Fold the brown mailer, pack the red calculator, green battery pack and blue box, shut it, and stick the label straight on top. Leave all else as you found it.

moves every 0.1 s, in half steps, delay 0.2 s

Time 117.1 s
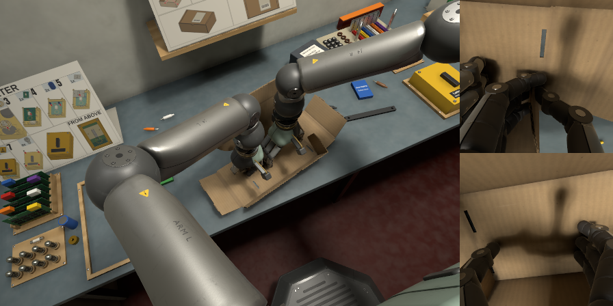C559 R523687359500600500413500451102t500441645i523560647m500561647r477560647e588580349 L493685346492599514416501446000t500504643i523503643m500490647r477495646e454582288

R542408481503450505500t500508500i500495500m500490500r500496500e564426516
R557426493504438507500t500507500i500495500m500495500r500496500e583438516
R567450510503432508500t500503500i500499500m500501500r500501500e590450512
R577468521503428508500t500505501i500493500m500496500r500494500
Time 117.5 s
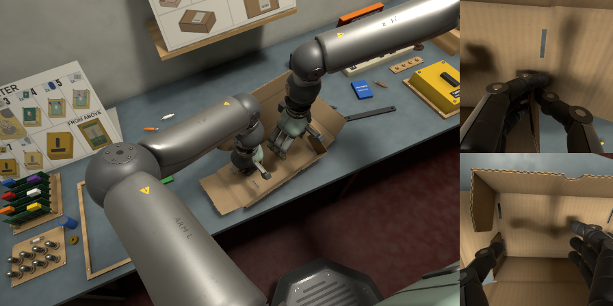C559 R529668356496600502428499431087t500446645i523552647m500551647r477552647e599565353 L493685346492599513416501446000t500504642i523505641m500489647r477494645e454582289

R580474526505426508500t500496500i500498500m500499500r500499500
R578478527505426508500t500499500i500498500m500497500r500497500
R578480527504426507500t500501499i500499500r500499500
R582486529503428508500t500514499i500493500m500493500r500493500 L492516495497498499500
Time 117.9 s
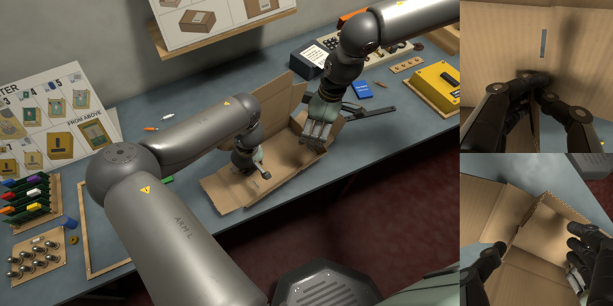C559 R545659360488599501475498403081t500450646i523547647m500548647r477549647e620555354 L493685346492599513416501446000t500504642i523505640m500489647r477494645e454582289

R585498530504432510500t500501500i500501500m500499500r500499500e585490482
R591516533504436507500t500502500i500499500m500499500r500499500e584512483
R591530533504444507500t500496500i500504500m500503500r500502500e585544485
R562554520498466515500i500502500e574566487
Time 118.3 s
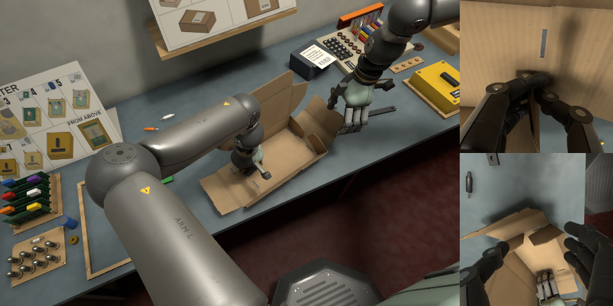C559 R564657366482598496528502404072t500455645i523544647m500545647r477545647e641552351 L493685347492599513416501446000t500504642i523505640m500489647r477494645e454582289

R530574510492486521500
R508582502490498525500
R498580497490502525500
R496550498494502518500
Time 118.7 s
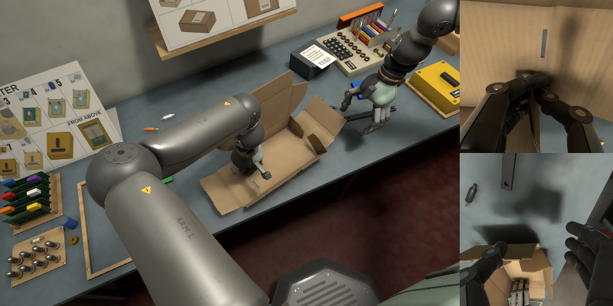C559 R578668371472595489553506416078t500451645i523547647m500547647r477547647e657564348 L493685347492599513416501446000t500504642i523505640m500489647r477494645e454582289

R497516499
hold
hold
hold
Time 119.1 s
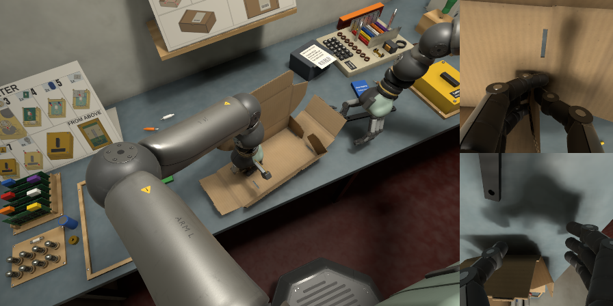C559 R577679371460590485552508415078t500451645i523547647m500547647r477547647e660573347 L493685347492599513416501446000t500504642i523505640m500489647r477494645e454582288

R474500485499508503500t500499500i500501500m500501500r500501500
R452500469500514504500t500498500i500502500m500502500r500502500
R446498463502516503500t500497500i500503500m500503500r500503500
R447492467502520503500
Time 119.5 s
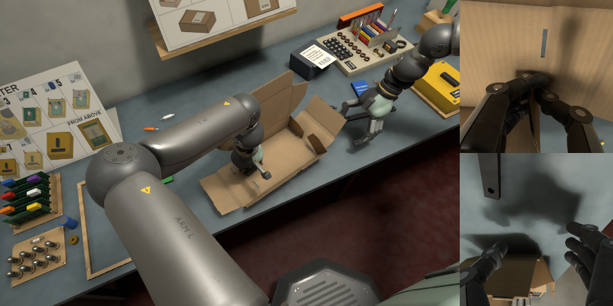C559 R575679370459590486549509413078t500451645i523547647m500547647r477547647e660573347 L493685347492599513416501446000t500504642i523505640m500489647r477494645e454582289

R450488470506526501500e489500505 Le504510502
R455482469511530498500
R457478473514532496500
R458480474513532494500t500503500i500498500m500499500r500499500
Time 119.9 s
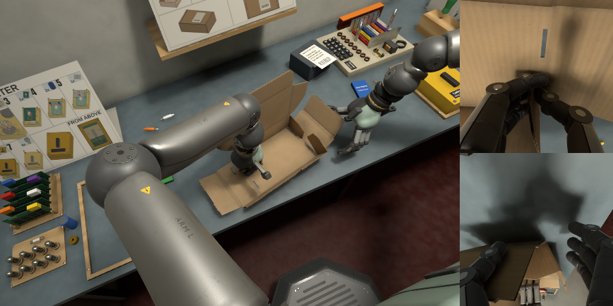C559 R564678363455589495535512407083t500449645i523550647m500550647r477549647e659575348 L493685347492599513416501446000t500504642i523505640m500489647r477494645e454582289

R468486482510522496500t500507500i500495500m500495500r500496500
R475492490509508499500i500491500m500492500r500501500
R481496493509502499500t500505500i500495500m500495500
R482498494508500497500i500495500m500495500
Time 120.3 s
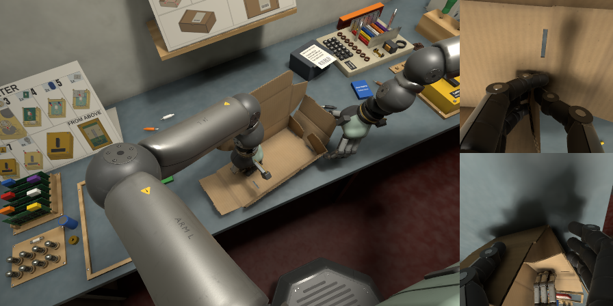C559 R557674359459590511515519403083t500449645i523549647m500550647r477550647e653574350 L493685347492599513416501446000t500504642i523505640m500489647r477494645e454582289

R480500494507500496500i500496500m500496500
R477498493508500497500
R479498492508498497500t500503500
R479498492507498496500t500503500r500501500
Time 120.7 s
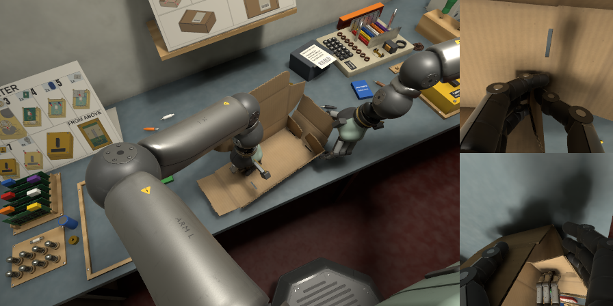C559 R554673358460590519511525404072t500453645i523542647m500542647r477551647e650574352 L492685347492599513416500445000t500504642i523506640m500490647r477497645e454582288

R482498494t500504500 L505516492
Rt500505500i500497500m500497500r500497500
Rt500516499i500491499m500491499r500491500
R488498496502496496500t500526496i500486498m500486498r500484500
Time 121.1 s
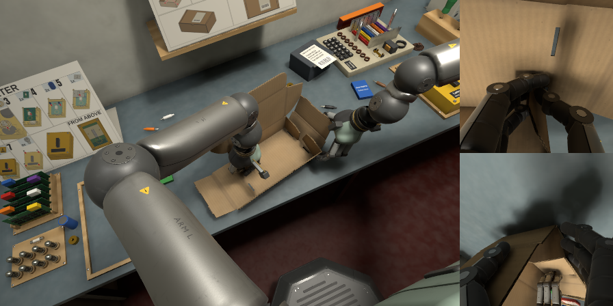C559 R552673358460589523510529405068t500455645i523540647m500541647r477552647e647575352 L491685347492599513417500445000t500505642i523506640m500490647r477499644e454582288

Rt500526495
Ri500489498m500489498r500485499
Rt500511498i500492500m500492500
Rt500504500i500495501m500493500r500492499
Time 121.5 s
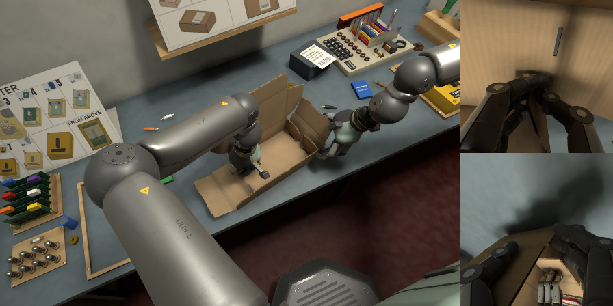C559 R552673358460589524509530405041t500470643i523528645m500529645r477543647e647575352 L491685347492599513417500445000t500505642i523506640m500490647r477499644e454582288

R493502497t500500501i500499501m500495500r500496499
R497502499t500499501i500502501m500496500r500497500 L506514494
R504502502t500499501m500497500r500498500 L504512495
R508500505t500498501i500503501r500499500 L505510497
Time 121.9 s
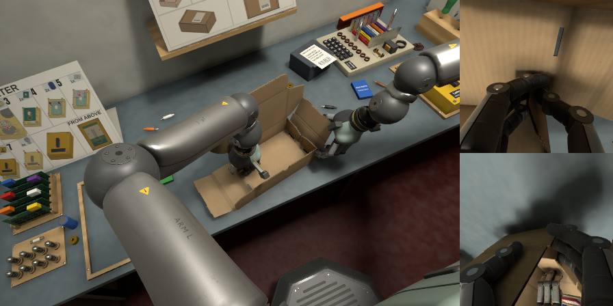C559 R552673358460589523510529405038t500473643i523522645m500528646r477538646e647575352 L491685347492599513417500445000t500505642i523506640m500490647r477499644e454582288

R510500505m500498500 L503508498
R509498504t500498500 L503504498
Rt500499500i500501500m500499500
Rm500498500 L502504499
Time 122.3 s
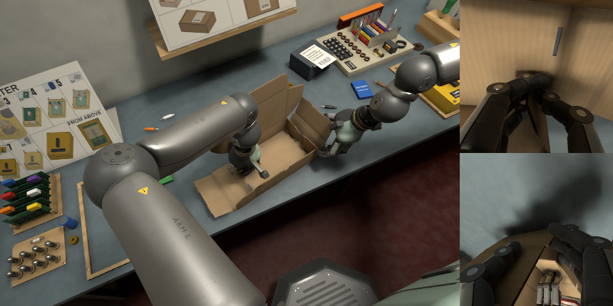C559 R553673358461589523511529405040t500470644i523524646m500528646r477538646e648574352 L491685347492599513417500445000t500505642i523506640m500489647r477499644e454582288

Rm500499500
hold
hold
R495500496499506498500t500499500i500501500m500502500 L503502498
R490502492499512498500t500494501i500508501m500508501r500502501 L503500498
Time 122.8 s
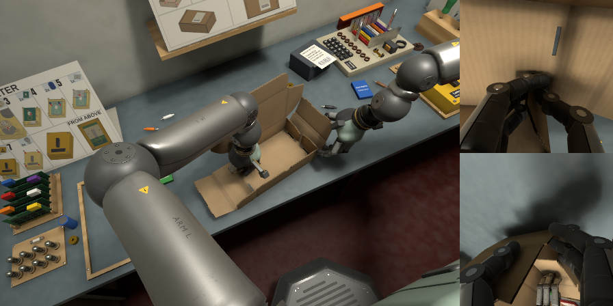C559 R554673359461589523512530405039t500469645i523525646m500526646r477538646e649574352 L491685347492599512417500445000t500504642i523506640m500489647r477499644e454581288

R486502490496516498500t500488500i500516500m500516500r500505500
R486500490496514498500t500487500i500517500m500517500r500505500 L503498498
R489500493499508498500t500488500r500505500
Rt500490500m500506500
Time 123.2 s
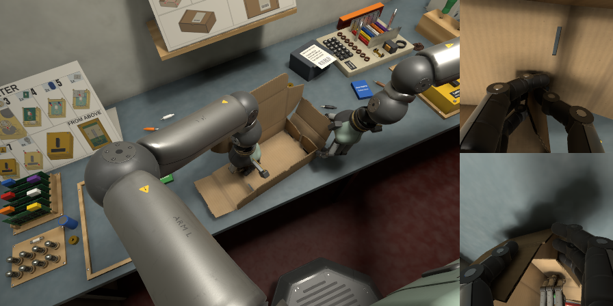C559 R553673358464590524504528404050t500464645i523531647m500532647r477540647e645574353 L491685347492599512417500445000t500505642i523506640m500489647r477499644e454581289

Ri500503500r500502500
R502498499t500495500
Re494492501
Rt500503500i500498500m500499500r500499500
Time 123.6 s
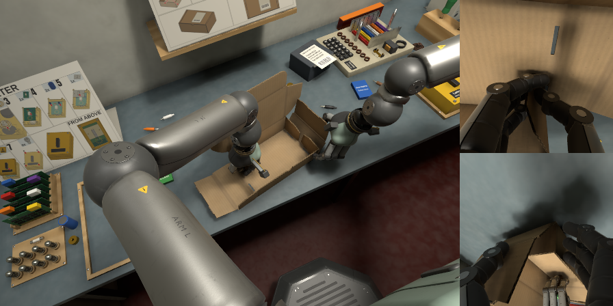C559 R551674357466591525501527404073t500452645i523543647m500544647r477545647e642574354 L491685347492599512417500445000t500504642i523506640m500489647r477498644e454581289

Rt500508500i500496500m500497500r500497500
Rt500513500i500494500m500494500r500494500
Rt500513500r500493500
Rt500509500i500496500m500495500
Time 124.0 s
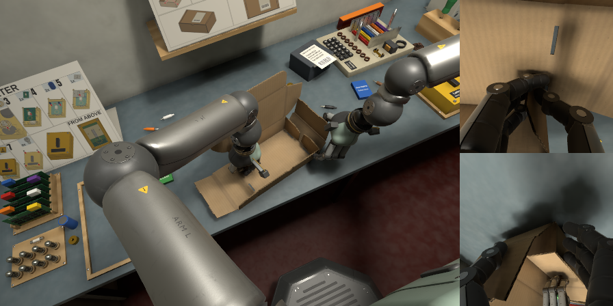C559 R551673357466591525501527404074t500452645i523542647m500543647r477546647e642573354 L491685347492599512417500445000t500504642i523506640m500489647r477498644e454581289

Rt500504500i500496500m500496500r500493500
Ri500496500m500496500 Lt500479488i500500501m500521492
hold
Rr500495500
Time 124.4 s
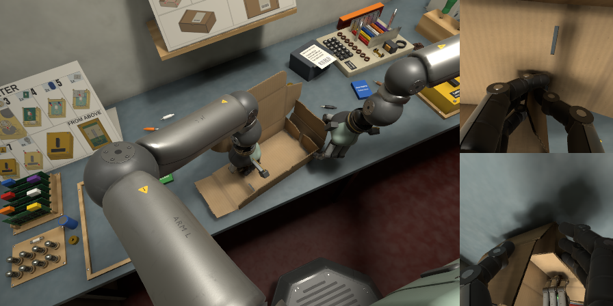C559 R551673357466591525501527404058t500461645i523537647m500537647r477542647e642573354 L491685347492599512417500445000t500504642i523506640m500489647r477498644e454581289

hold
R496498498500498500500t500501500r500498500
R490498495501494502500t500501500i500501500m500501500r500501500
R483498492504490502500t500499500 L502504499
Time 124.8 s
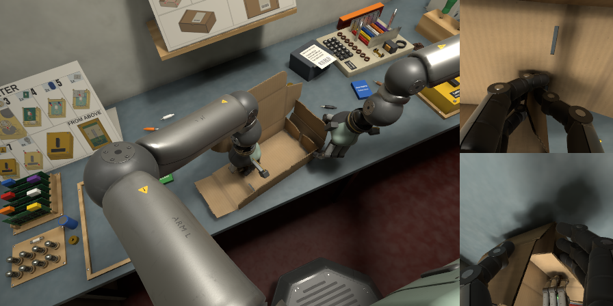C559 R551673357466591525501527404056t500461645i523535647m500535647r477540647e642573354 L491685347492599512417500445000t500504643i523506641m500489648r477498644e454581289

R479498489504484502500t500500499r500500499 L502508499
R476498489507482500500t500504499i500497499m500497499r500497499 L502512499
R476496489512486500500t500510498i500495499m500494499r500494499 L501514497
R478498490515486498500t500518496i500490498m500490498r500490499 L501514497
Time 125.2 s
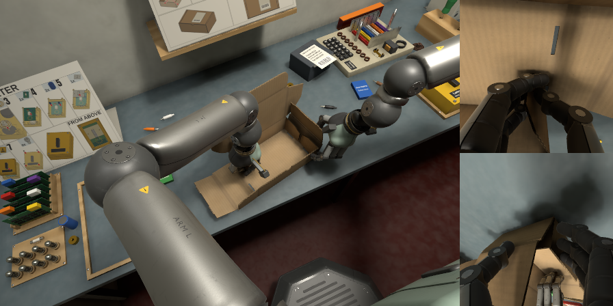C559 R549673356464590525507529405057t500461645i523535647m500535647r477541647e641574354 L492685347492599512417500445000t500504643i523506641m500489648r477498644e454582289

R478498490517484497500t500526493i500487498m500487498r500486499
R473500486509468492500t500522494i500490498m500490498
R467504485500450486500t500518496i500493499m500490499r500489499
R474506488497458488500t500509499i500498501m500492500r500492500
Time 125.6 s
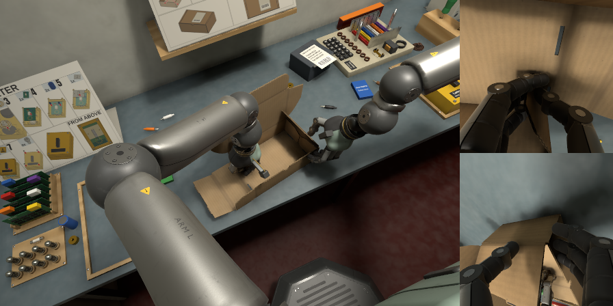C559 R546673355462588530519539410044t500468643i523527645m500530646r477536646e636574355 L491685347492599513417500445000t500504643i523506641m500489648r477500644e454582288

Rt500501502i500502502m500494500r500497500
R487510494494494499500t500497502i500504502m500496500r500501500
hold
Rt500496502i500504501m500497500
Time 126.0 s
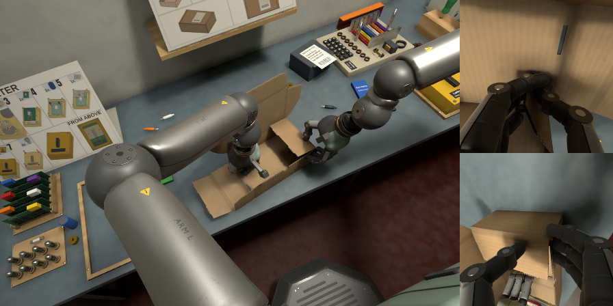C559 R543672353462590522543538418035t500476642i523522645m500529646r477529646e634572355 L491685347492599513417500444000t500504643i523506641m500489648r477500644e454582288

Rt500495502i500505501m500497500r500501500
R490508495t500494502i500506501m500499499r500502500
R491508494498498501500t500491503i500510502m500502500r500503501
R494506494t500488503i500513502m500506500r500505501
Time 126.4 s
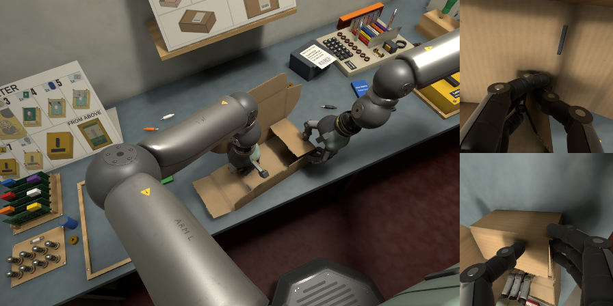C559 R543672353462590521544538418036t500475642i523522645m500529647r477531646e633571355 L491685347492599513417500444000t500504643i523506641m500489648r477500644e454582288

R496504493497498502500t500489502i500514501m500506500
R497504492497498502500t500490501i500516502m500506500r500503500
R500502493498498501500t500492501i500516502m500503500
R495502492498502501500i500515502m500501500
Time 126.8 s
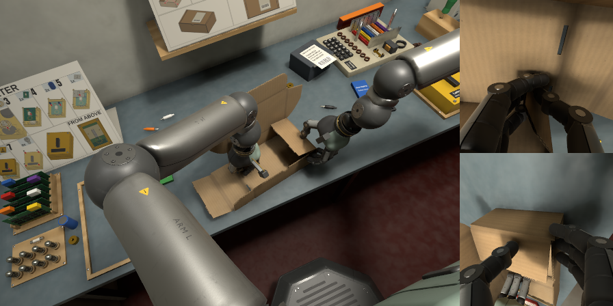C559 R542672353461590521545538420051t500466644i523527645m500534647r477535647e634572355 L491685347492599513417500444000t500504643i523506641m500489648r477500644e454582288

R485504488496508500500e473496505
R481506493496506493500i500499500e455496507
R479508501497498488500i500495499e448496507
R482516502496484479500t500501500
